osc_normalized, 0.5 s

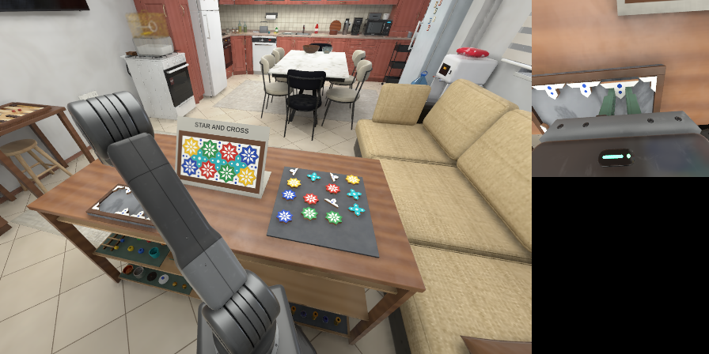R 596 305 47, 0 0 -100, -42 -91 0, 18. Base. Camera -85 -16 633, 75 -16 -64, -21 -98 0

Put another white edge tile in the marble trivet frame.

[-0.002, 0.006, -0.049, 0.000, 0.000, 0.000, 0.84, 0.000, 0.000, 0.000]
